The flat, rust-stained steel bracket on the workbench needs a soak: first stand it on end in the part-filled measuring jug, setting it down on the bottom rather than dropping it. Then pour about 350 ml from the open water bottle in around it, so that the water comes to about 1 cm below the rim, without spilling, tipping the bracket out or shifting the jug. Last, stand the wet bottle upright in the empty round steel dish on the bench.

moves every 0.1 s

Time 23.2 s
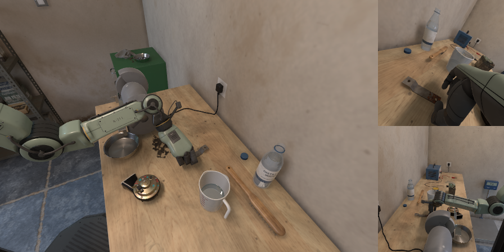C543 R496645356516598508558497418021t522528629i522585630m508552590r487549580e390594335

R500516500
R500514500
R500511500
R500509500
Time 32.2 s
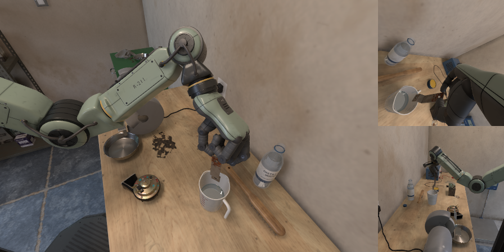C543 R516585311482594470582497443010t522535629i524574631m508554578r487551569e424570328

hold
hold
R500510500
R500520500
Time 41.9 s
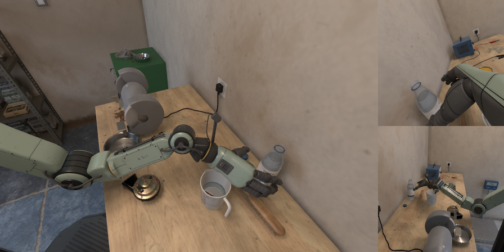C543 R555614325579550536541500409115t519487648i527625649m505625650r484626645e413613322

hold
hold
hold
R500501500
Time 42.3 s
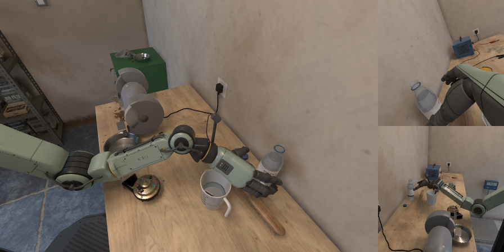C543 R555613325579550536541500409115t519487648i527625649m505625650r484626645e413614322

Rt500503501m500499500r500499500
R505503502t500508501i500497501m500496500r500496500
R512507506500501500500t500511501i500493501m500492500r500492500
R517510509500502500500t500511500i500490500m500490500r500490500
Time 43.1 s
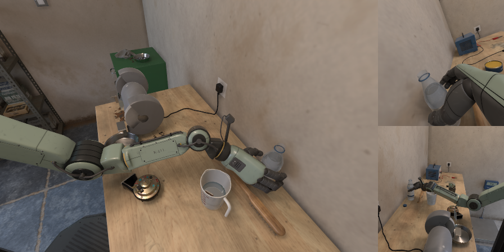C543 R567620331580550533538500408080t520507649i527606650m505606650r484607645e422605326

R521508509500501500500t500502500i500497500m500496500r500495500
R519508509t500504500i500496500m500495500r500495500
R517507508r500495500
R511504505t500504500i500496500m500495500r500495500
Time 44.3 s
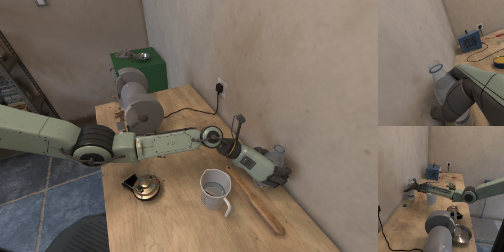C543 R576624335580550533538500407050t520520649i527591650m505588650r484590645e432592329

Rt500504500i500494500m500495500r499500500
Rt500504500i500494500m500495500r500501500
Rt500505500i500494500m500495500
Rt500505500i501494500m500495500
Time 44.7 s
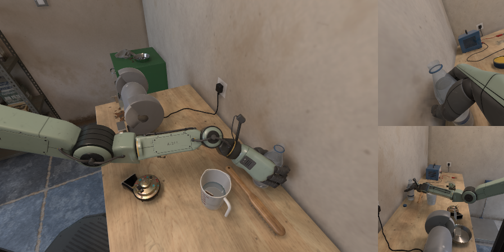C543 R576624335580550533538500407038t520525649i527583650m505582650r484590645e432592329

Rt500505500i501494500m500495500
Rt500499500i500494500m500495500
Ri500494500m500495500
Ri500500499m500495500
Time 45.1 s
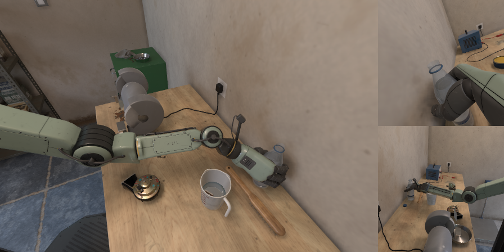C543 R576624335580550533538500407033t519524649i527577650m505576650r484590645e432592329

Ri500501500m500495500
Rt500504500i500498500m500500499
Rt501514498i500491499m500498499r500499500
Rt502523495i499486497m500496498r500497500
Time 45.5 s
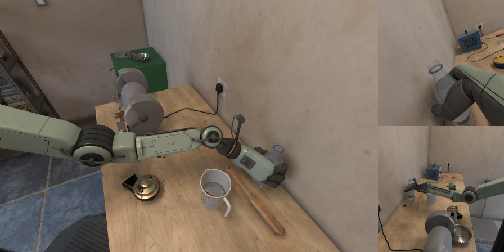C543 R576624335580550533538500407028t520527649i528575650m505575650r484590645e432592329

Rt502527493i499486495m500493497r500496499
Rt502523494m501493497
Rt502519495m501493497r500496499
Ri500492498m501493497
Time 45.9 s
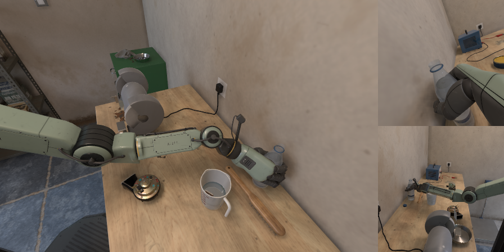C543 R576624335580550533538500407017t520535646i527570648m506573649r484587645e432592329

Rm500493497
hold
Rt501515497
hold
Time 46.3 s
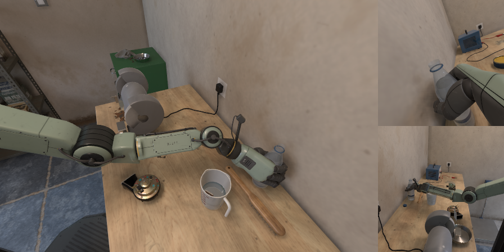C543 R576624335580550533538500407018t520535647i527570648m505572649r484587645e432592329

R500497500
R500492500e500493500
R500484500e500484500
R499476500e500479500
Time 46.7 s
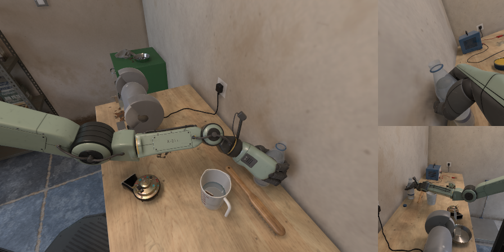C543 R576620335580550533538500407018t519534647i527570648m505572649r484587645e432589329

R498471500e500479500
R499471500e500480500
R500475500e500480500
R499479500500500501500e500480500
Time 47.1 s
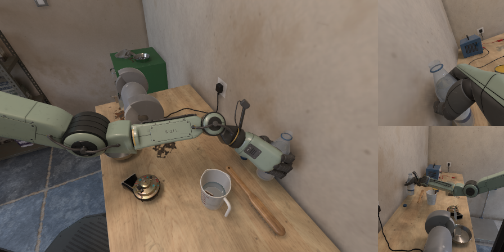C543 R576608335580550533538500407018t519534647i527570648m505572649r484587645e432580329

R499479500e500479500
R499479500e500479500
R499478500e500480500
R499480500e500480500
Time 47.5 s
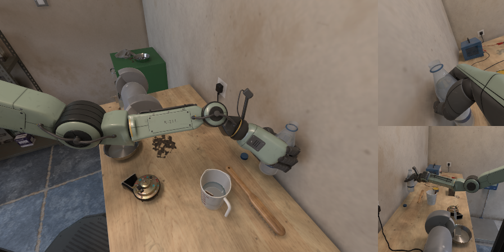C543 R576600335580550533538500407018t519534647i527570648m505572649r484587645e432571329

R499480500e500480500
R499479500e500480500
R499481500e500479500
R499487500e501481500
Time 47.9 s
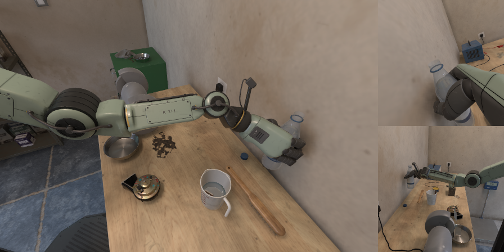C543 R576592335580550533538500407018t519534647i527570648m505572649r484587645e432563329

hold
hold
hold
hold
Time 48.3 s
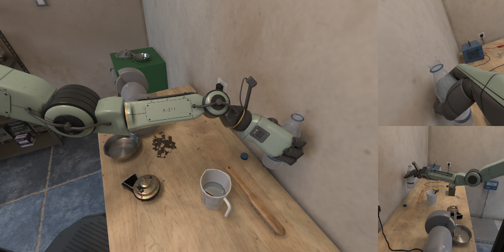C543 R576592335580550533538500407018t519534647i527570648m505572649r484587645e432560329

hold
R489499502
R479501504
R471505506503500502500
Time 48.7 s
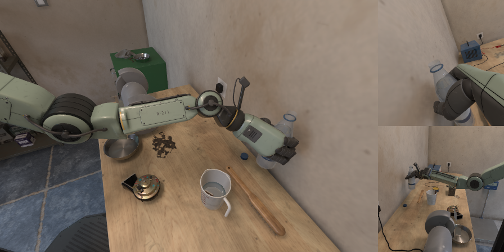C543 R570593336580550533538501407018t519534647i527570648m505572649r484587645e428566329

R466505507506499503500
R461507507508499505500t503516496i500493498r500496499
R459508507511499506500
R459508508513499506500
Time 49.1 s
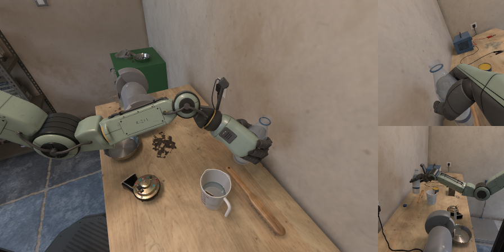C543 R553597340576550541538517409018t519534646i527570648m505572649r484587645e414580327

R459509509514499507500
R458510509515498508500
R458511508515498508500
R459511507515498508500
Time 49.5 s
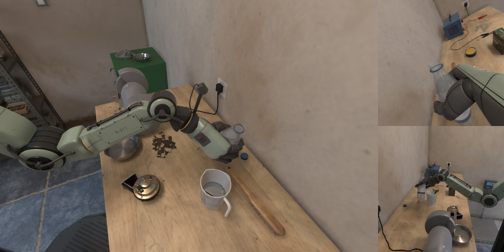C543 R535601344570547553536541416018t519535646i527571648m505572649r484587645e401590325

R459511507515498508500t503515497m500492496
R459512507514499507500
R460514508513499506500
R467517506512499507500
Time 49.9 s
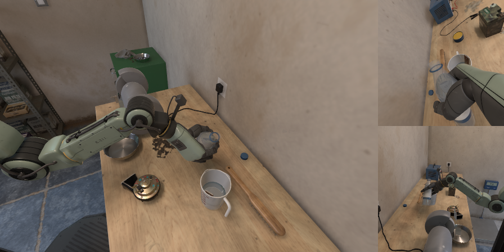C543 R517607348565541563533560427018t520534647i527571648m505572649r484586645e388597321

R476519503512499507500
R487517501513499508500
R496514500513499509500
R501510498512500508500
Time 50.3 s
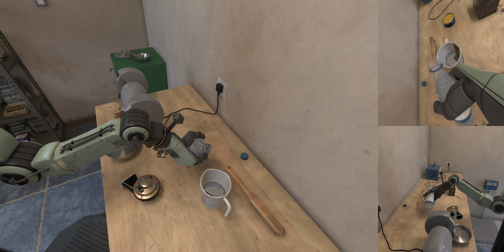C543 R512614349561535571526576441018t519534647i527571648m505572649r484587645e384599319

R501508498510500507500
R500504499506500505500t502519495i499489497m501495498r500498500
hold
hold
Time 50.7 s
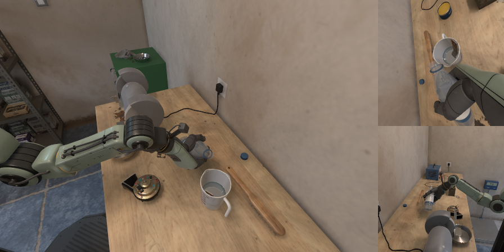C543 R512616349559532574522582447017t518535646i527571648m506573649r484588645e386598318

hold
hold
hold
hold
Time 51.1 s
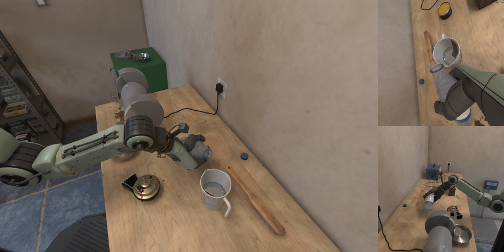C543 R512616349559533574522582447017t518535646i527571648m506573649r484588645e386598318

hold
hold
hold
hold
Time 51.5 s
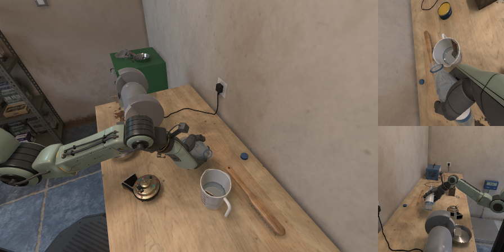C543 R512616349559533574522582446017t518535646i527571648m506573649r484588645e386598318

R500502499507500505500
R501505498514500509500
R501504497516500510500
R501501497515500510500
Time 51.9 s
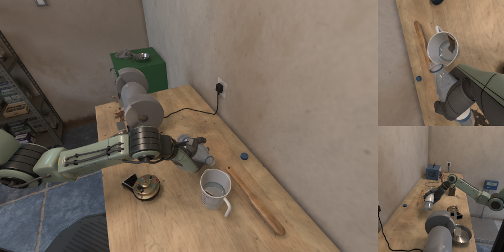C543 R513618348556524579512592464017t518535646i527571648m506573649r484588645e389597315

R500499499513499509500
R499497500511499507500
R499495500510500506500
R499495501509500507500
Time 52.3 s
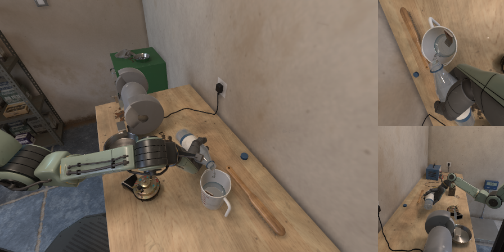C543 R513616349554516583502598480017t518535646i527571648m506573649r484588645e393595313

R499496500506500505500
R500497499503500503500
R499498500502500502500
R499498500502500501500
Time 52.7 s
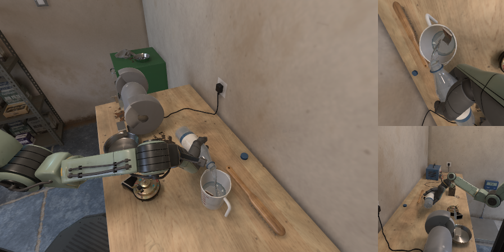C543 R512616349553513584498599486017t518536646i527571648m506573649r484588645e394594312

R499498500
R500498500501500501500
R500498500502500502500
hold
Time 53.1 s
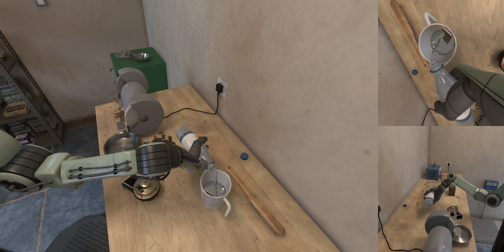C543 R513615349553512584497599488017t518536646i527571648m506573649r484588645e395594312

R499499500501500501500
R499498500501500501500
R499498500501500502500
R500498500501500502500
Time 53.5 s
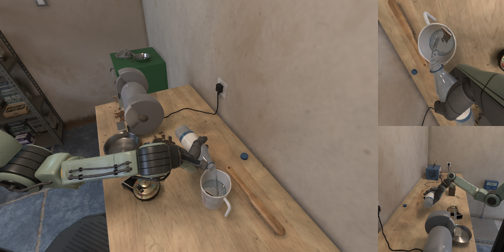C543 R512615349553511584496599489017t518536646i527571648m506573649r484588645e395594312

R500499500501500501500
R499499499502500501500
hold
R499498500501500501500
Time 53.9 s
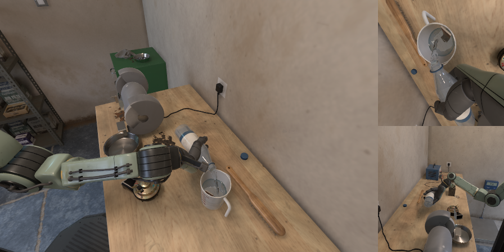C543 R512615349553510584495600492017t518536646i527571648m506573649r484588645e395594311

hold
R500498500501500501500
R500498499501500502500
R500498499501500502500
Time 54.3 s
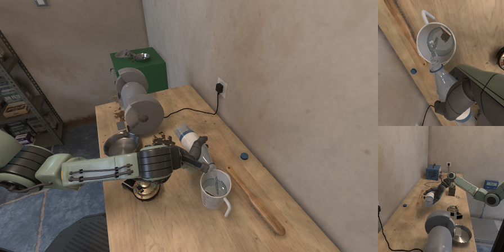C543 R512614349553509584493600493017t518536646i527571648m506573649r484588645e396593311

R500499500501500501500
R500499500501500501500
R499498500501500501500
R499498500501500501500
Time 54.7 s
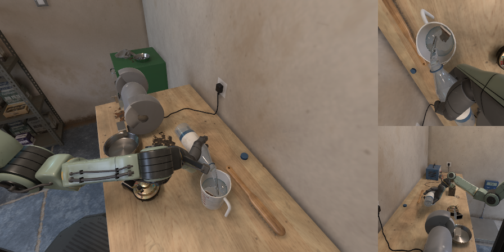C543 R512614349553509585492600495017t518536646i527571648m506572649r484588645e396593311

hold
hold
hold
R500498500502500501500
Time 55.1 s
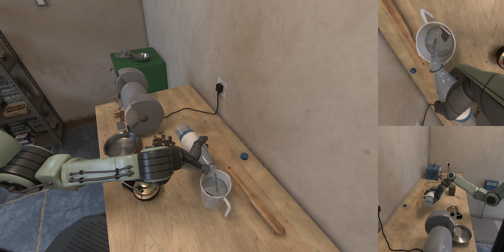C543 R512614349553508585492600495017t518536646i527571648m506572649r484588645e396593311

R500497499503500502500
R500497499502499502500
R500498500501499501500
R500498500501500501500
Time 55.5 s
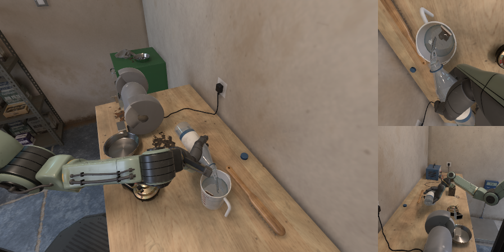C543 R513613348552506585490600498017t518536646i527571648m506572649r484587645e398592310

hold
R499498500501500501500
R499499500502500501500
R500499500
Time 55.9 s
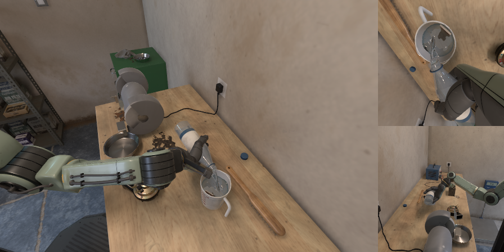C543 R513612348552505585489599501017t518536646i527571648m506572649r484587645e398592310

R500499500501500501500
R500498500
R499498499501500501500
R499498499501500501500
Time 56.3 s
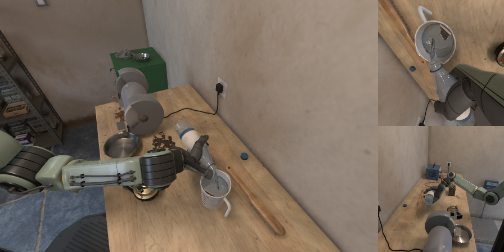C543 R513612348552504585488599502017t518536646i527571648m506572649r484587645e398592310

R500499500501500501500
hold
hold
hold
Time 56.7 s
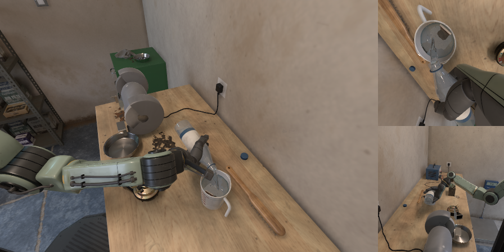C543 R513612348552504585488599503017t518536646i527571648m506572649r484587645e398592309

hold
hold
R500498499501500501500
hold
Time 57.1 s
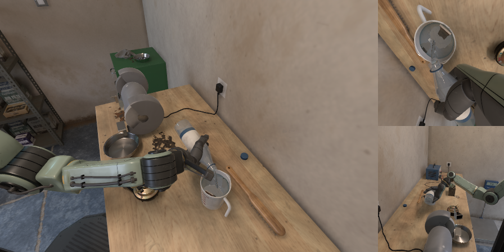C543 R513611348552503585487599504017t519536646i527571648m506572649r484587645e399592309

R500498500501500501500
R500498500501500501500
R500498500501500501500
R499499500501500501500
